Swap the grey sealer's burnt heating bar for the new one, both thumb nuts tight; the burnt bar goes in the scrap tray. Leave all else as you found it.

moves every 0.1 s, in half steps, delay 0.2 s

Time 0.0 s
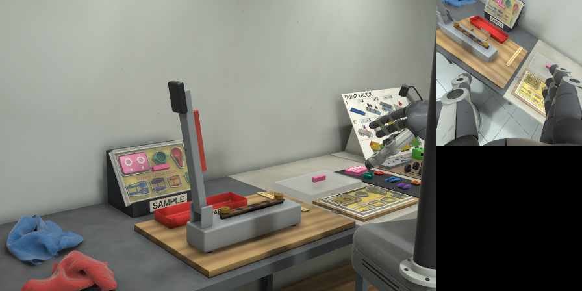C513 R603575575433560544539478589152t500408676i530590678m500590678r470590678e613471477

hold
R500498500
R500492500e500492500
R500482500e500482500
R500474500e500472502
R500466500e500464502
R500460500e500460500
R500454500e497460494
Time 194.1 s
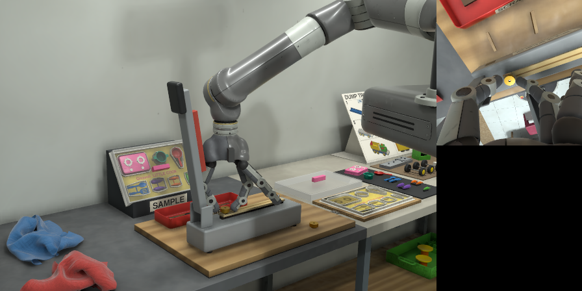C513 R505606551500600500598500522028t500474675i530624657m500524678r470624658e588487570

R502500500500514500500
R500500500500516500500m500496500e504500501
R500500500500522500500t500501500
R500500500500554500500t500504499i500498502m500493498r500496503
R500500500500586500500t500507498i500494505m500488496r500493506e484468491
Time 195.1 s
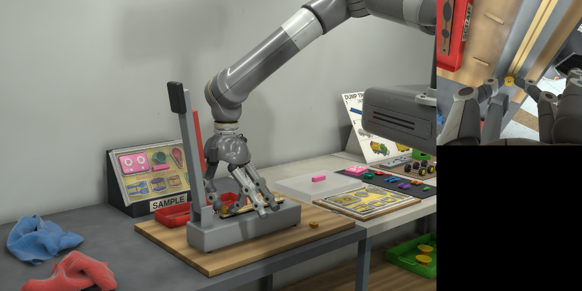C513 R505606551500600500574500433018t500478675i530616664m500520677r470615664e582477566

R498500500500596500500i500498501r500492505
R498498500500558500500r500492505e486482488
R500498500500518500500r500492505
Ri500497502r500491504
Ri500495503r500493503
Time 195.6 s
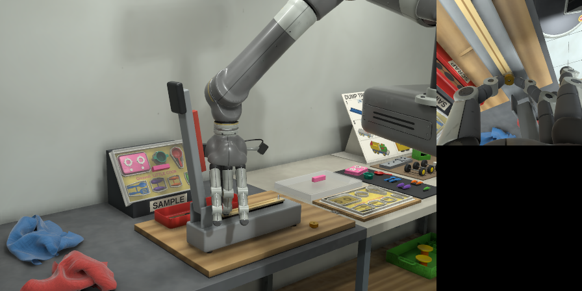C513 R505606551500600500507500400018t500478675i530608670m500520677r470603672e577470562

Rt500506498i500496502m500490496r500497501
R500500500500496500500t500502499i500501499m500497499r500503499
R500500500500484500500t500499500i500504497m500501500r500505498
R500500500500446500500t500498500i500504498m500502500
R500500500500410500500t500497500m500503500e526534520
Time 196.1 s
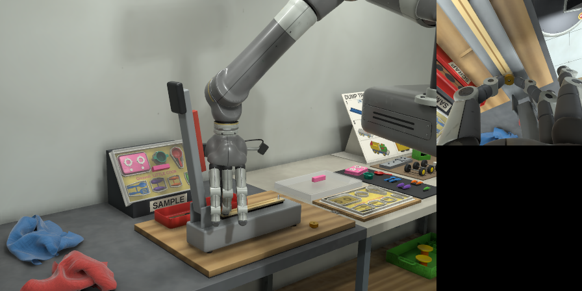C513 R505606551500600500510500401019t500478675i530605672m500520678r470598675e578471562

R502500500500398500500
R502500502500398500500i500501499r500502499e526540520
R500500500500398500500t500499500i500508494m500501500r500513493
R500500500500398500500t500499500i500510492m500501500r500516490e521538515
R500500500500398500500t500498500i500512491r500515490
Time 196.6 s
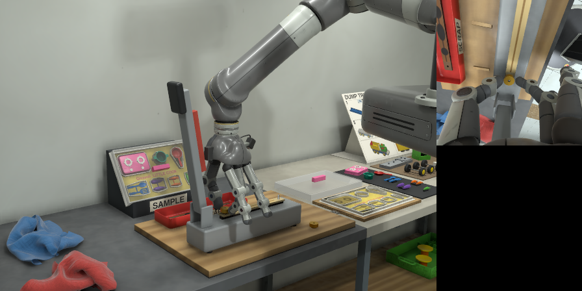C513 R505606551500600500582500443026t500475675i530608670m500524678r470602673e584480568

R500500500500400500500i500510492r500506495e522538512
R500500500500430500500r500506495
R500500500500472500500i500503497r500506495
R500500500i500502498r500507494
hold
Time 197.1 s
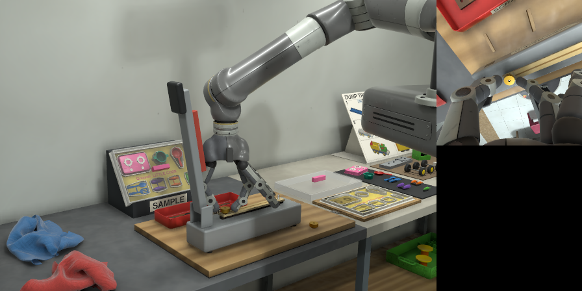C513 R505606551500600500598500522028t500473675i530623658m500524678r470620661e588488570

Rm500499500
R500500500500504500500t500504500m500496500
R500500500500510500500
R500500500500514500500m500496500
R500500500500518500500t500504500m500501500
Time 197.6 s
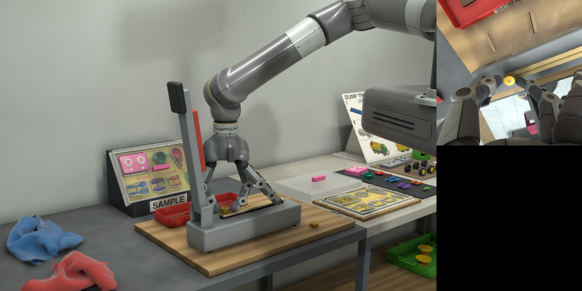C513 R505606551500600500599500516023t500476675i530624657m500522678r470623659e588488570

R500500500500544500500t500501500i500499501m500496499r500501499e495486497
R500500500500580500500t500504499i500494505m500491497r500498502
R500500500500598500500t500507497i500493506m500485495r500494505e482466489
R500498500500602500500i500492506m500487495r500491507
R500498500500602500500t500508497i500492506m500486495r500491507e479464485
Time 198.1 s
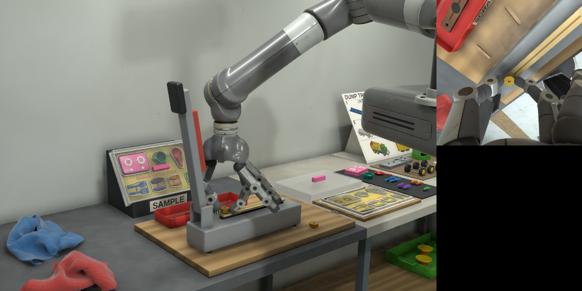C513 R505606551500600500593500462019t500478675i530620661m500520677r470620661e585482568

R500498500500602500500i500492506r500494504
R500498500500602500500i500492505r500497502e474464480
R498498500500600500500i500492505
R498498500500570500500i500492505
R500498500500528500500i500492505r500502499
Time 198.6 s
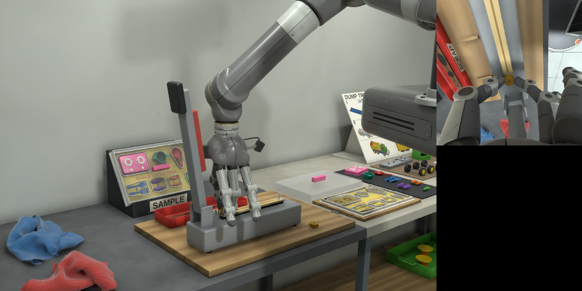C513 R505606551499600500513500401018t500478675i530607670m500519677r470606672e578471563

Ri500492505
hold
Rt500507498m500488496
R498498500500496500500t500503499i500500499m500494498
R498498500500490500500t500499500i500503498m500501500r500499501e505508505
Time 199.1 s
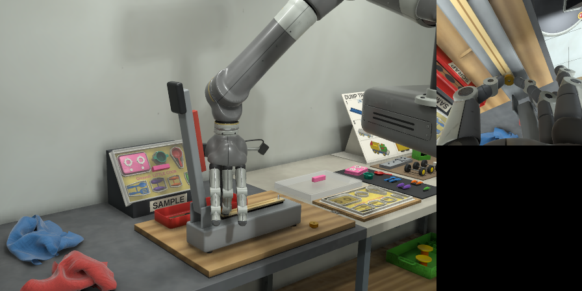C513 R505606551500600500507500400018t500478675i530598675m500519677r470608671e577470562

R500500500500460500500t500498500m500502500e515522514
R500500500500420500500t500497500m500502500
R502500500500400500500
R500500502500396500500e526540520
R500500500500396500500i500502499m500501500r500503498
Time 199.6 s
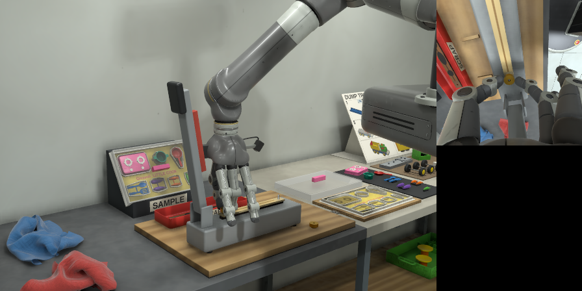C513 R505606551500600500565500424024t500475675i530601673m500522678r470605672e581475565

R500502500500398500500i500511494m500502500r500507495e525540516
R502502500500400500500
R500500500500398500500t500499501i500512492r500506496e522536512
R500498500500418502500i500509493m500501500r500513490
R500500500500460502500t500499501i500508493r500511492
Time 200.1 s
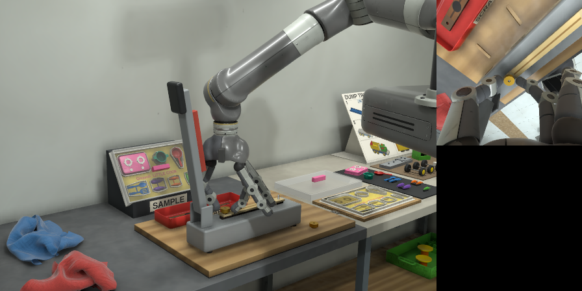C513 R505606551501600500600499503026t500475675i530612667m500524678r470608671e588486570

R500500500500490500500t500499500i500508493r500507494
Ri500506494r500505496
Ri500505496r500507494
R502500500500504500500t500505500m500495500r500508493
R502500500500510500500
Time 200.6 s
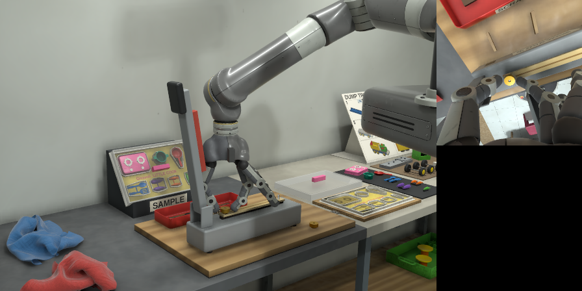C513 R505606551500600500598500521028t500473676i530623658m500525678r470619662e589488570

R500500500500514500500
R500500500500516500500t500502499i500499501m500496499r500499500
R500500500500534500500t500505498i500496504m500491497r500495505e498492498
R500500500500568500500t500508497i500493506m500486495r500493506
R500500500500594500500i500492507m500486495r500492506e480470489
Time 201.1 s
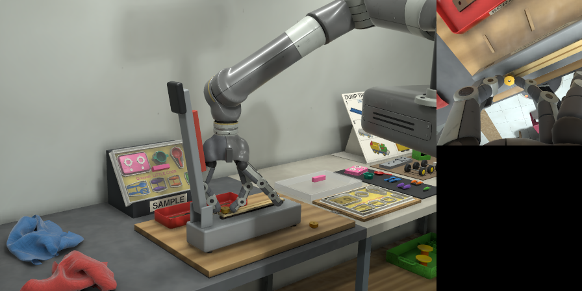C513 R505606551500600500600500503020t500477675i530624658m500520678r470623658e588486570

R500498500500602500500t500509497i500490508m500486495r500492506
R500498500500602500500i500493505r500492506e479462485
R500498500500602500500i500494504r500492505
R500498500500602500500i500496503r500492505e472464480
R498500500500602500500i500495503r500492505
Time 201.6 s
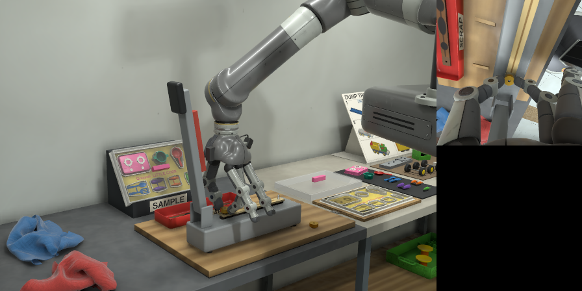C513 R505606551500600500552500415018t500478675i530610669m500519678r470609669e582476566

R500500500500582500500r500492505
R500498500500540500500i500498501r500492505e491490493
Ri500497502r500493503
hold
hold
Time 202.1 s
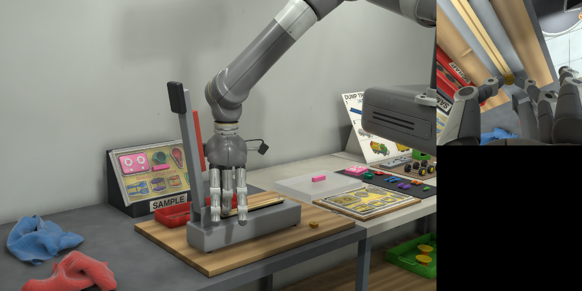C513 R505606551499600500507500400018t500478675i530605672m500520678r470597675e578471562

R500500500500494500500t500505499i500499500m500492498
R500500500500484500500t500501500i500502499m500499500r500502500
R500500500500450500500t500499500m500501500
R500500500500416500500t500497500m500502500r500501500e523532518
R500500500500400500500t500497500m500503500
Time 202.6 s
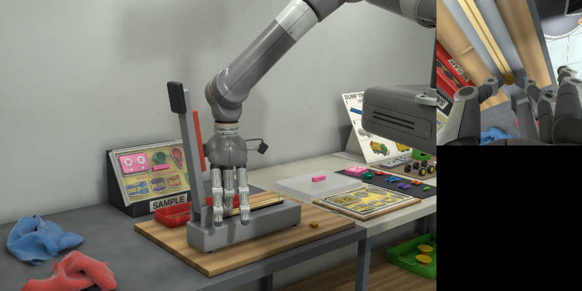C513 R505606551500600500526500403020t500477676i530606672m500521678r470599675e579472563

R500500500500398500500i500501499m500502499e523540518
R500500500500398500500i500505496r500506496
R500500500500398500500t500498500i500506496m500502500r500515491e525540516
R500500502500398500500i500515489r500516490
R502500500500398500500i500513491r500516489e518538511
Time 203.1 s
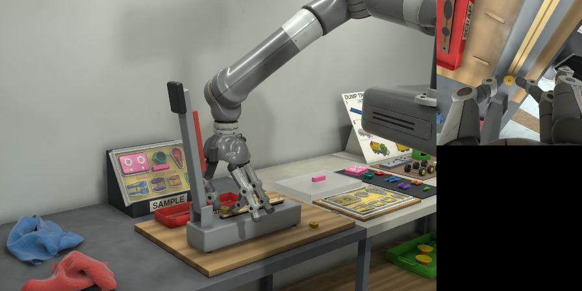C513 R505606551500600500595500468026t500474676i530605672m500524677r470604672e586483569

R500500500500426500500r500513490
R500500500500468500500i500505496r500510492
R500500500i500507494
Ri500507494
Rt500501500m500499500
